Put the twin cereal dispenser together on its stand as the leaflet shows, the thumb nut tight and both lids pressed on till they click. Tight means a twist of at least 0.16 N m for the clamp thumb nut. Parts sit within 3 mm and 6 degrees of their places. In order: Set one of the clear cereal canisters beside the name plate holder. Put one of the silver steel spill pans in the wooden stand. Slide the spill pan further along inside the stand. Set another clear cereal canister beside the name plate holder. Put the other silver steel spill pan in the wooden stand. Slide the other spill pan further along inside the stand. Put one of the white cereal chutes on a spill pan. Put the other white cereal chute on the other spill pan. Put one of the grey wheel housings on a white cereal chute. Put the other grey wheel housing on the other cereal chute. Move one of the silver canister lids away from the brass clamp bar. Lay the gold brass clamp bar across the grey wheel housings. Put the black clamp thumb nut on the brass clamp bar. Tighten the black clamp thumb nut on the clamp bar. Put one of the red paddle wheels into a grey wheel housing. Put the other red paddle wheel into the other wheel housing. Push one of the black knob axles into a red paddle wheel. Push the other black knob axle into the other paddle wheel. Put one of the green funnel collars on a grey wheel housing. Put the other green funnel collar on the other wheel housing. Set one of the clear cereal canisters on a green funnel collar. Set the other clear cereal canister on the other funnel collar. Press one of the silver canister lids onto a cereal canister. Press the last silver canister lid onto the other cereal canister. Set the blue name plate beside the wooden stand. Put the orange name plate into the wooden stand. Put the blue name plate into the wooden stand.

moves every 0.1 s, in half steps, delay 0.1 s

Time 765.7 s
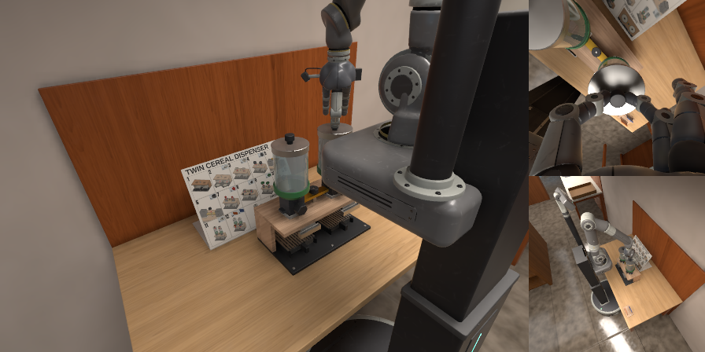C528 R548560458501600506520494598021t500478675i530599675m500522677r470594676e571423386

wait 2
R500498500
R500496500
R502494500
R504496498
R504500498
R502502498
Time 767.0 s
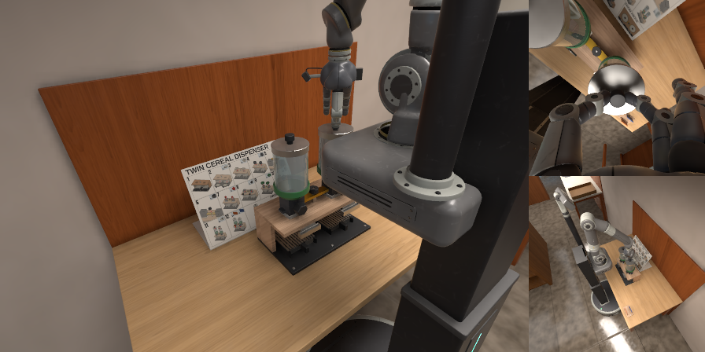C528 R548560457500600506520494598021t500478675i530599675m500522678r470594676e572423386

Rt500499500m500501500
R500500500t500498500m500502500
Rt500497500m500503500
R502496500t500496500m500503500
R502474500t500487500i500512493m500512500r500514493
R500452500t500480500i500518488m500519500r500517491
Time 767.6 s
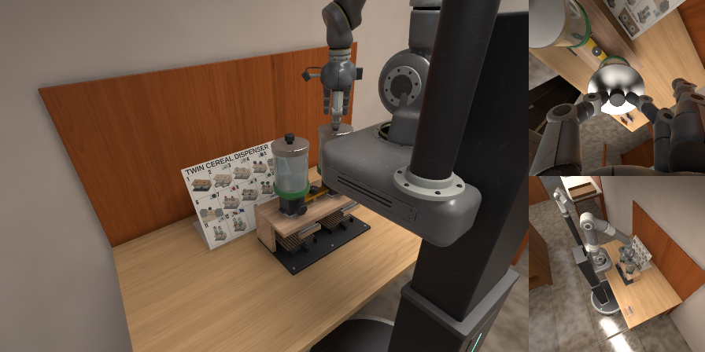C528 R548559457501600505520495598030t500473675i530600675m500526678r470595676e572423385

R500448500t500475500i500518487m500523500r500521488
R500456500i500512491r500515490
R500474502t500489500i500509493r500512491
Ri500506495r500508493
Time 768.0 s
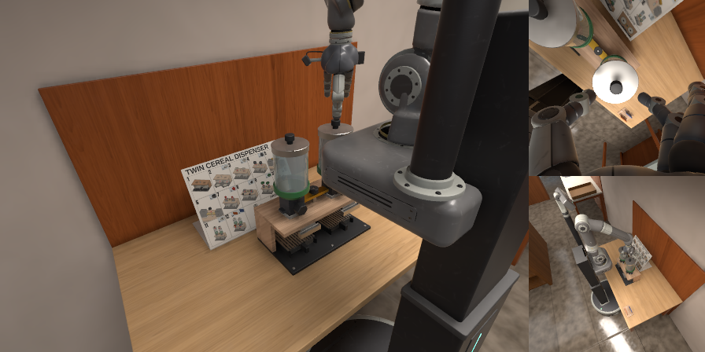C528 R548550457500600506520494598073t500451676i530618662m500548678r470616664e577424378

hold
Rm500501500
Ri500501499
B494500500
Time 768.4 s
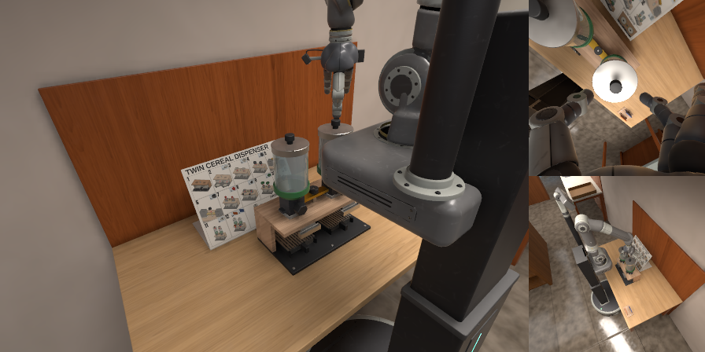C528 R549549457500600506520494598081t500447676i530624657m500551678r470624657e577424377

Rr500501500 B483500500
R502498496 B471500500
B460500501
B451500501
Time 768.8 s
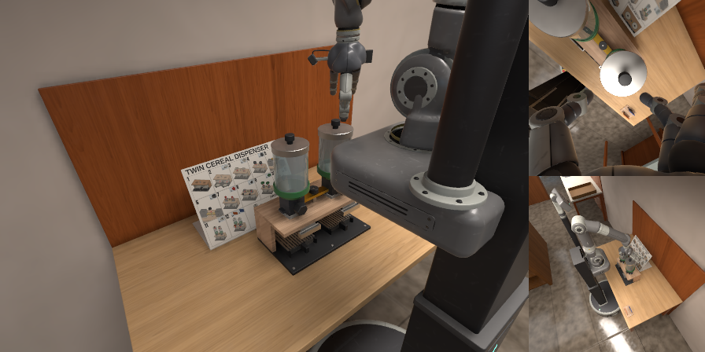C528 R552549452501600505521495598081t500447676i530624657m500551678r470625656e581424372

B444500501
B440500501
B437500501
B437500500
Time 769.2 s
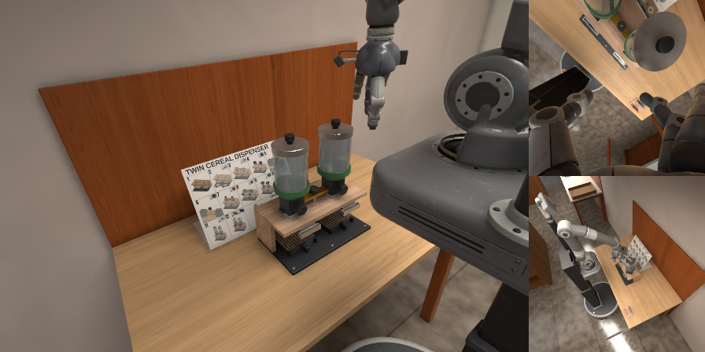C528 R565549432501600505520495598081t500447676i530624657m500551678r470625657e594424352

B440500500
B445500500
B452500500
B461500500
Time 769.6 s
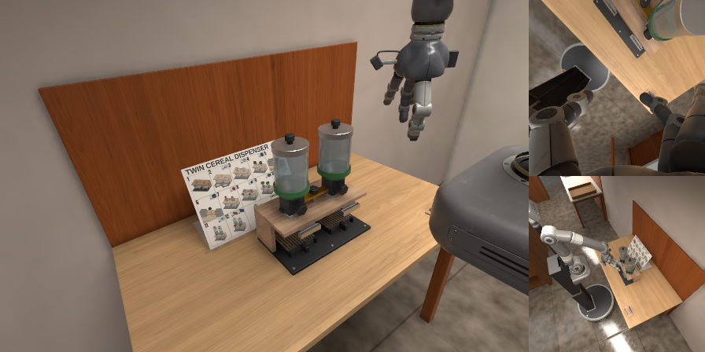C528 R580549409500600506520494598081t500447676i530624657m500551678r470625657e609424329

B472500500
B484500500
hold
hold
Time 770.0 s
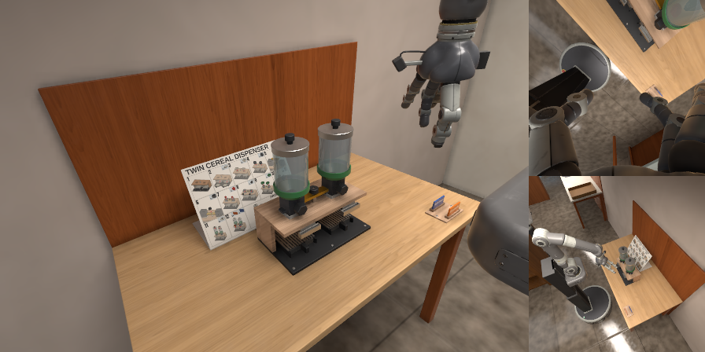C528 R588548398500600506520494598081t500447676i530624657m500551678r470625657e616424318

hold
hold
hold
hold
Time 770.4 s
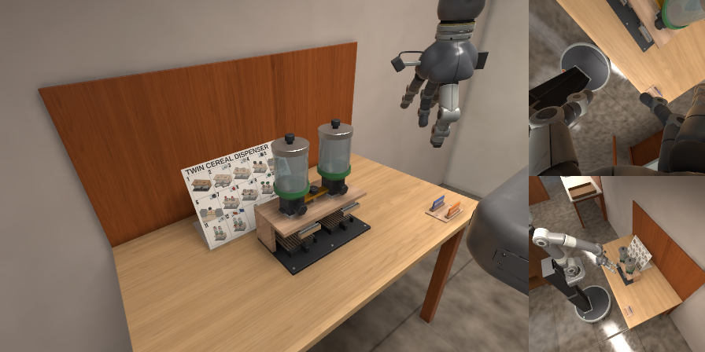C528 R587549398500600506520495598081t500447676i530624657m500551678r470625657e616424319

hold
hold
hold
R513518515500486500500
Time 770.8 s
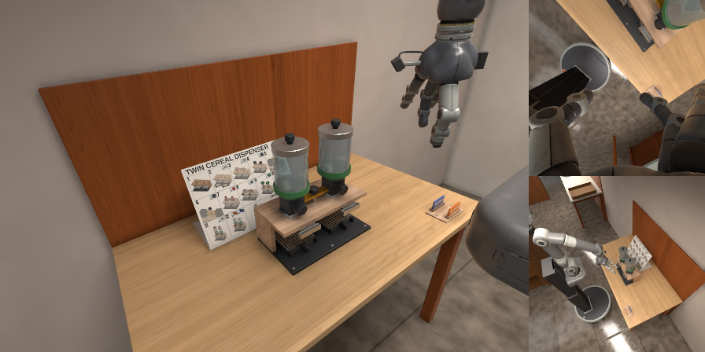C528 R587549399500600505520495598081t500447676i530624657m500551678r470625657e616424319

R529538532502470500500
R542556547502458500500
R551566552504452500500
R551568554506450499500
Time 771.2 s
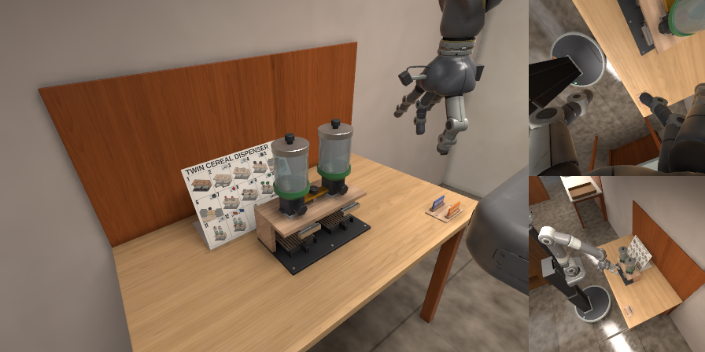C528 R594558406499600506495494600081t500447676i530624657m500551678r470625657e612423327

R549564552506450499500
R549560550506452499500
R551562550508454499500
R551564552508454497500
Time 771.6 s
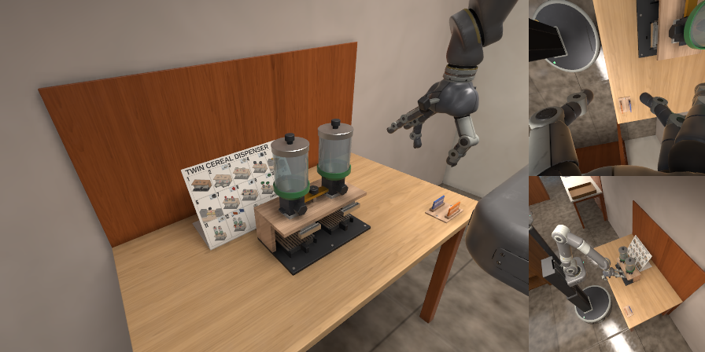C528 R604571416497600508463491592081t500447676i530624657m500551678r470625657e603426347

R551564554508452497500
R551566556508448497500
R553568556508446497500
R553572558508446497500
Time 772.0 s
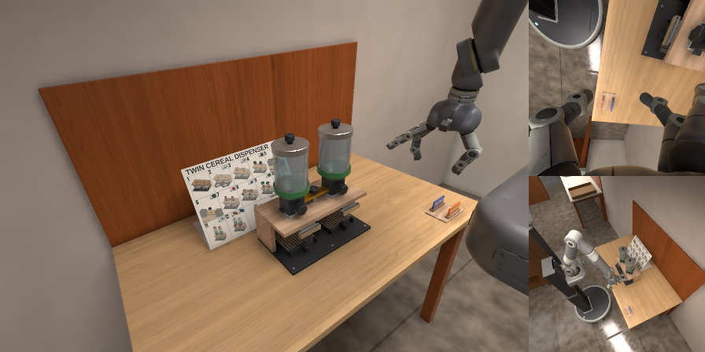C528 R616587429495599511427489568081t500447676i530624657m500551678r470625657e606434368

R556574561510444497500
R560578565512442497500
R562580567512438497500
R562582567512438495500
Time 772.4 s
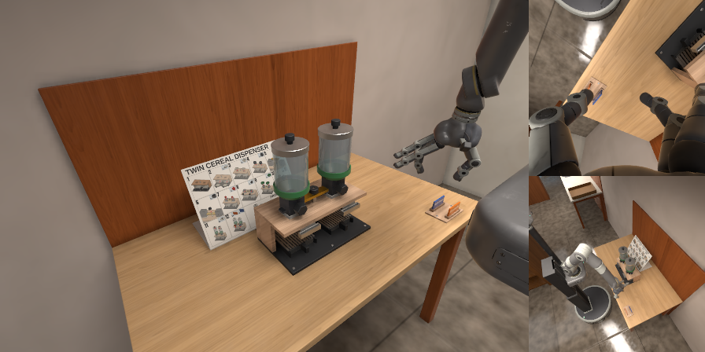C528 R629604443492599514405488529081t500447676i530624657m500551678r470625657e623447386

R562582569514438495500
R562582569514438495500
R564582569513438493500
R562580567513440493500
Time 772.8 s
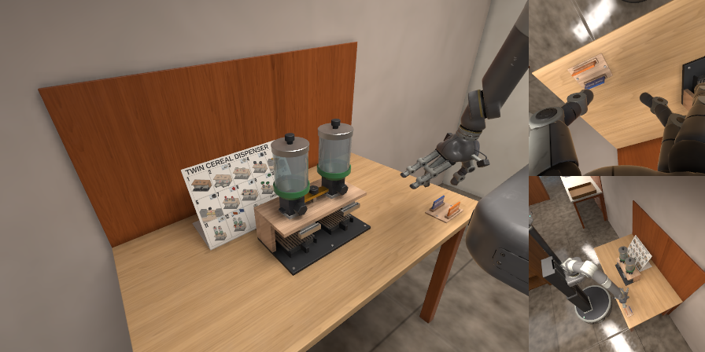C528 R641621456489598516401491487081t500447676i530624657m500551678r470625657e643466398

R558578563513444493500
R542568547512460495500
R522554526508478497500
R507530511506490497500
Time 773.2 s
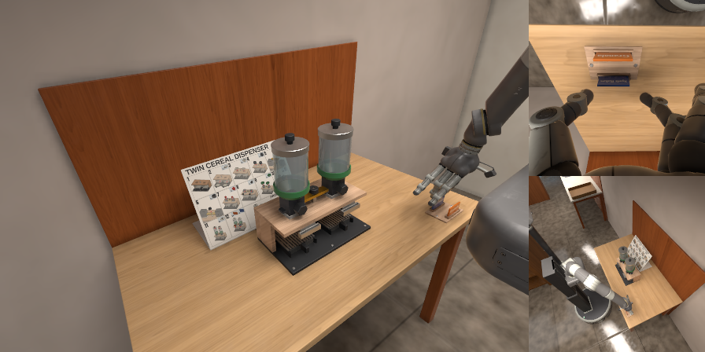C528 R654639469486597519415498447081t500447676i530624657m500551678r470625657e658487402

hold
hold
R504516504502498500500
R506534505500494500500
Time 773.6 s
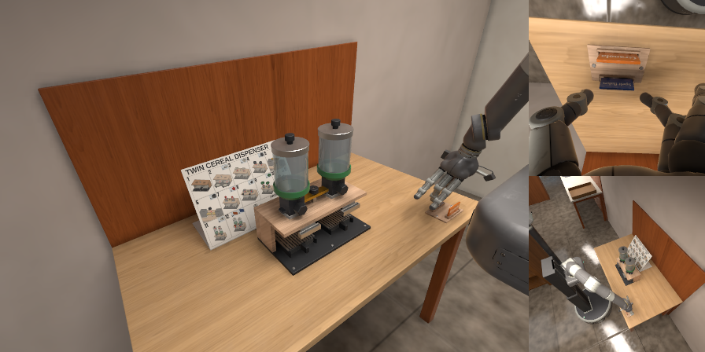C528 R654642470487597520417500444081t500447676i530624657m500551678r470625657e660491403

R504540504500496500500
R500532502
R498518500
hold
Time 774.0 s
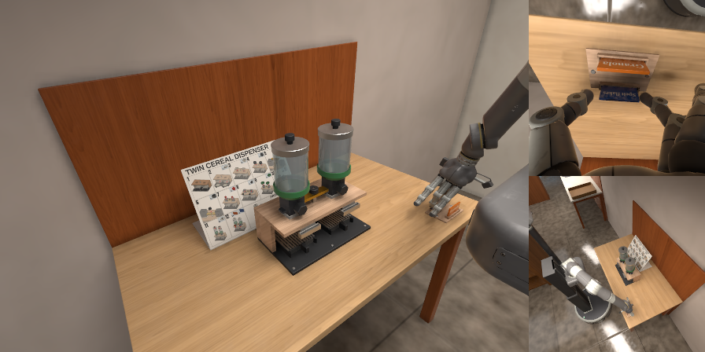C528 R655650471486597520418500442081t500447676i530624657m500551678r470625657e661499404

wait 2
Rt500504500m500496500
Rt500505500m500495500
Rt500505500m500495500
Rt500505500m500495500
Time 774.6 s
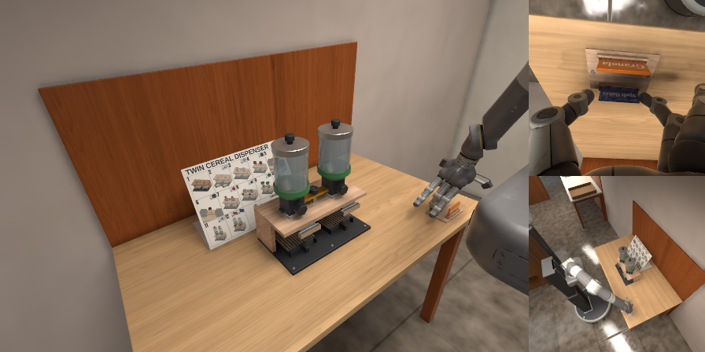C528 R655650471486597520418500442076t500449676i530624657m500549678r470625657e661499404

Rt500505500m500499500
Rt500505500m500501500
Rt500505500m500501500
Rt500505500
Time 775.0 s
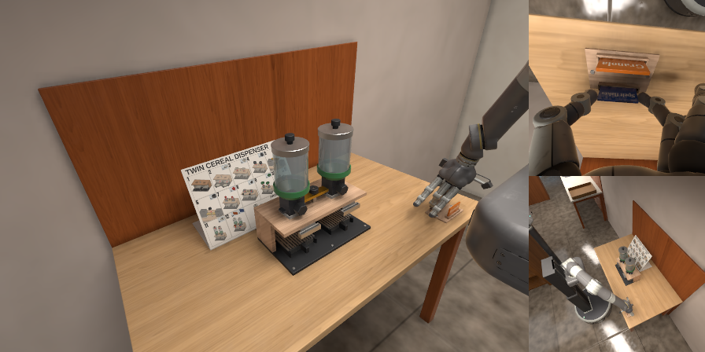C528 R655650471486597520418500442070t500454676i530624657m500547678r470625657e661499404

Rt500505500
Rt500502500i500499501m500494500r500499501
Rt500505499i500494505m500487498r500496504
Rt500508498i500493506m500482497r500493506
R500496500i500492506m500484498r500492507
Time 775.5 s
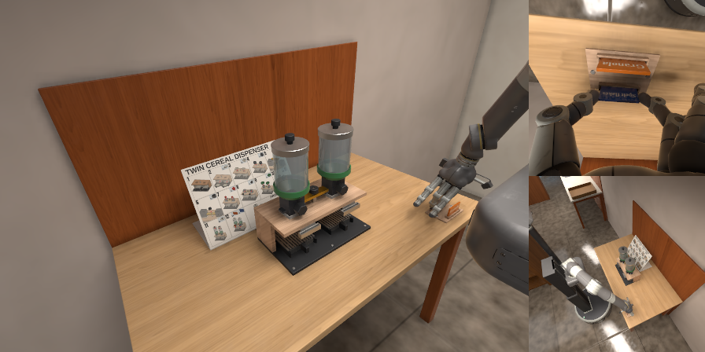C528 R655650471486597520418500442066t500458676i530623658m500547678r470624658e661499404

R500474500t500511498i500492506m500484498r500492506
R496452496i500492506r500492506
R468446477i500492505r500492506
R436450455i500492505r500492505
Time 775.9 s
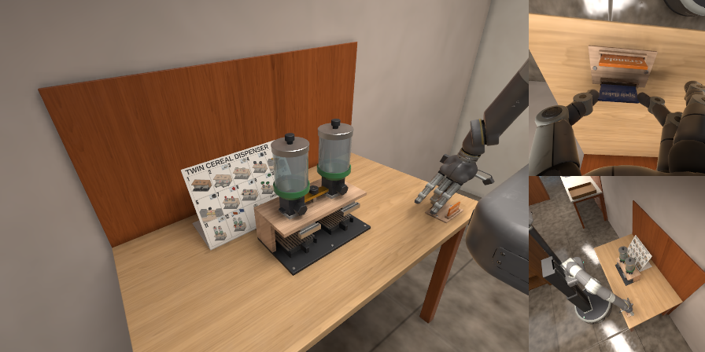C528 R655646471486597520418501442065t500458675i530614665m500546678r470615665e661494403

R415460443i500492505
R406468438i500492505r500497502
R402472436i500492504r500495503
R402472440
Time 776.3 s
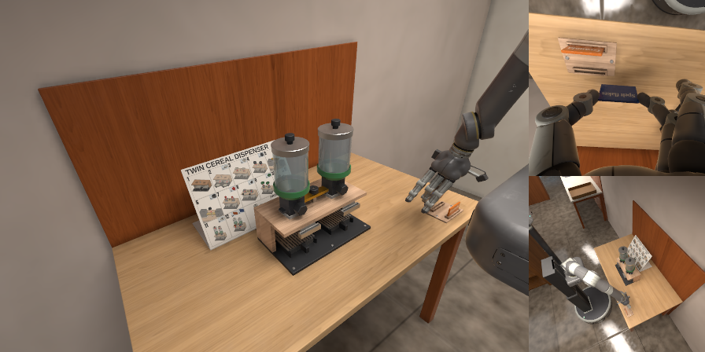C528 R637635459486597521418501442065t500458676i530603672m500546678r470606671e652479402

R397472447498502500500i500495502r500498501
R395470451i500496502r500499500
R394470457
R392470463r500498501
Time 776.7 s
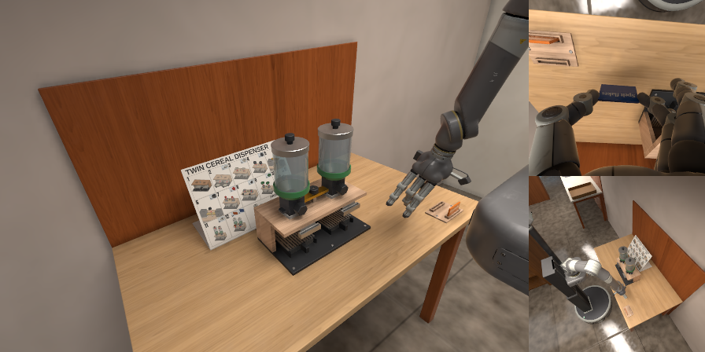C528 R618630448487597521418501443065t500458676i530597675m500546678r470602673e635468403

R389468470r500496502
R387468476
R386468482
R389468488
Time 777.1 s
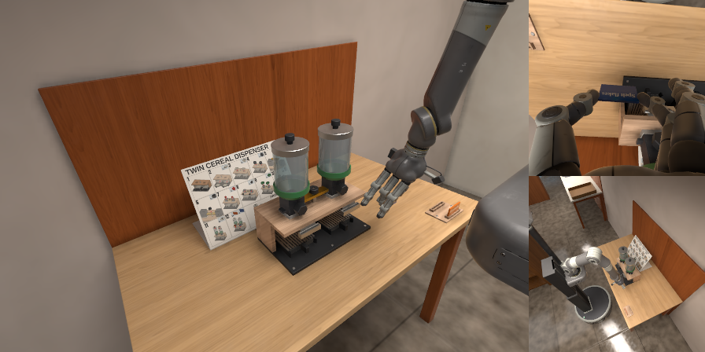C528 R594622441486597521418500443065t500458676i530594676m500546678r470599675e613460401

R391468493r500498501
R401476497
R434500498
R468524499
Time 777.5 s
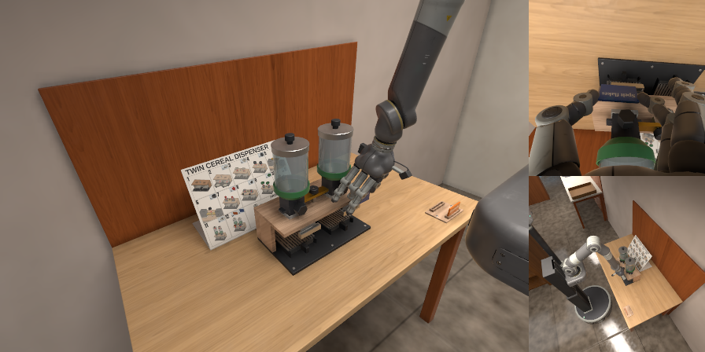C528 R567615438486597520418500443065t500458676i530594677m500546678r470597676e592455395

R490522501
hold
hold
hold
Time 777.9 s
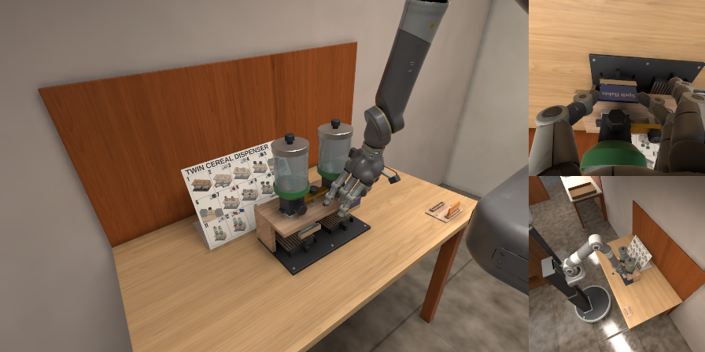C528 R562619438486597520418500443065t500458676i530594677m500546678r470597676e588458396

hold
hold
hold
R504500500504500502500
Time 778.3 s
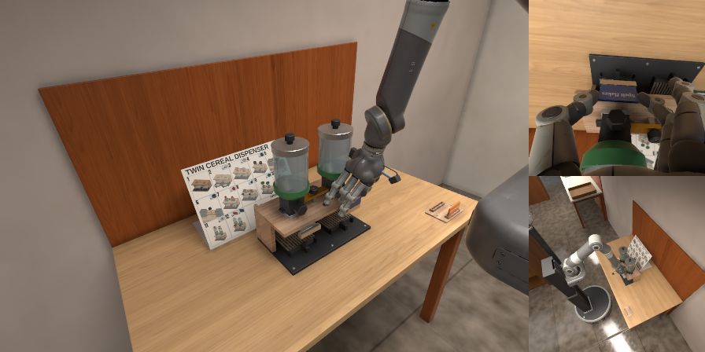C528 R562619438486597520418500443065t500458676i530594677m500546678r470597676e588458396

R506502499506498503500
R506506497
R502510498
R498512500
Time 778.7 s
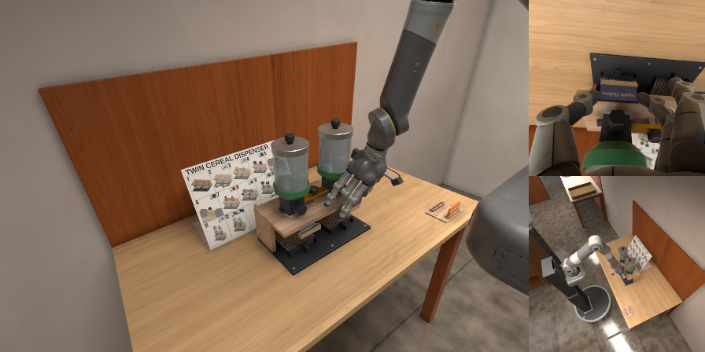C528 R563619438485596523418501442065t500458676i530594677m500546678r470597676e590459397

R500512502
hold
hold
hold
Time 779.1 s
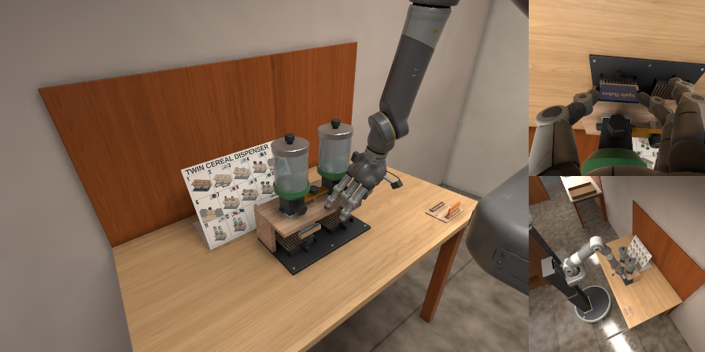C528 R563622438485596523418501442065t500458676i530594677m500546678r470597676e590460399

hold
Rt500505499m500492499
R500498500t500499500m500499500
Rt500498500m500501500
R500498498t500497500m500503500
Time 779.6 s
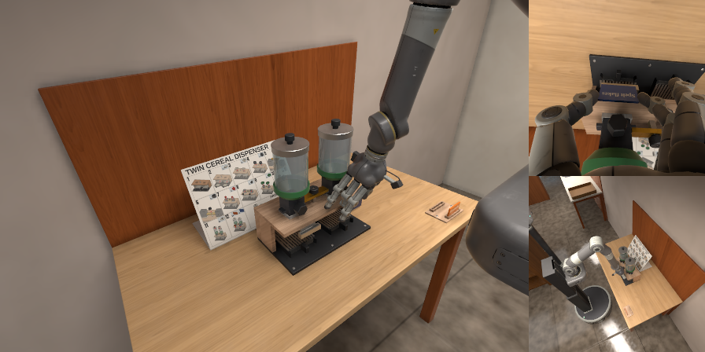C528 R563621438485596523418501442066t500457675i530594677m500546678r470597676e590460399

R500496498t500497500m500504500
R500492500t500491500i500509496m500507500r500508496
R502476500i500517491m500504500r500516491
R508460503i500517490m500501500r500521487
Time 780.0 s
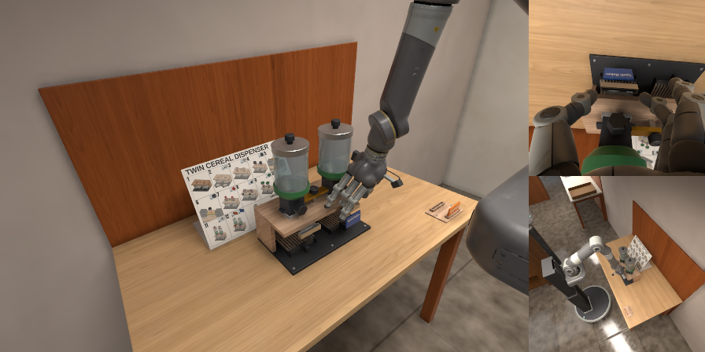C528 R563620438485596523418501442075t500453676i530596676m500551678r470598675e590459398

R543462510i500516490r500517487
R584476519i500514489r500510492
R611492524i500511491r500507494
R617502524498502500500i500507494r500505496
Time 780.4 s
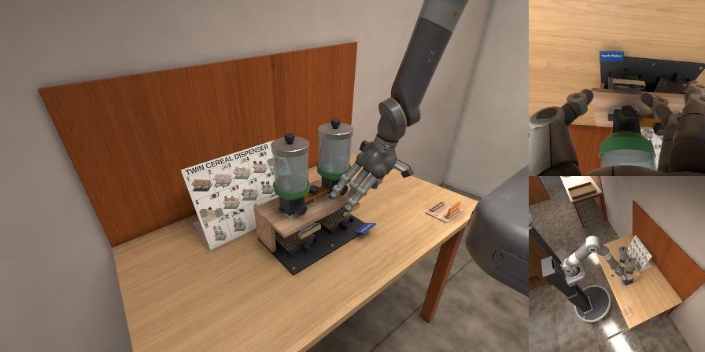C528 R570614439485596523418501442083t500447676i530615665m500552678r470618663e600454395

R616510522
R617514524r500502498
R617520526
R615524524498500500500
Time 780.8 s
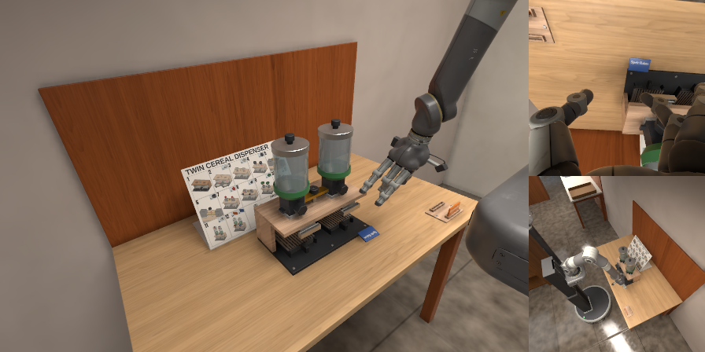C528 R599615445485596522418501443082t500447676i530624657m500552678r470624658e623456396

R615528524
R614530522
R612536522e578544495
R610540522500502498500e572550496
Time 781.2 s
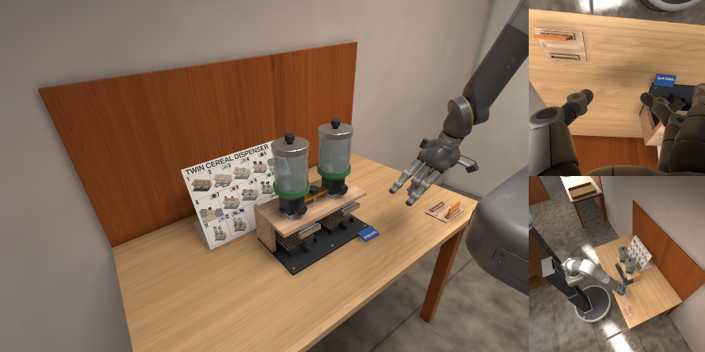C528 R624621451485597521418500443082t500447676i530624657m500552678r470625657e645464396

R606544523e574556494
R606548521e572560492
R602548519500500500500e564564492
R594546518e554562493
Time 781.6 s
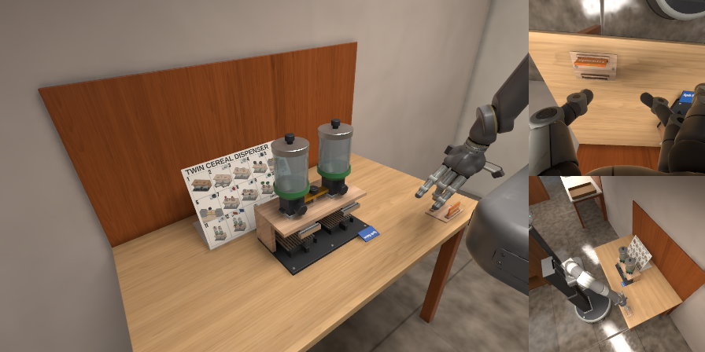C528 R646629455486597521418500443082t500447676i530624657m500552678r470625657e662477394

R561544513500500498500e534552499
R531540507
R510522503
hold
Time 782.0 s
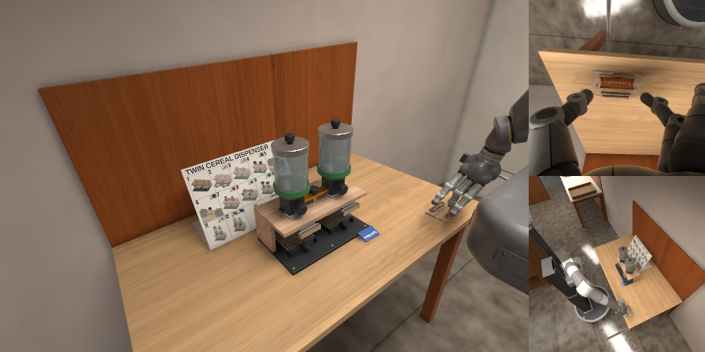C528 R663641458486597520418499443082t500447676i530624657m500552678r470625657e671489394

hold
R498500500
hold
hold
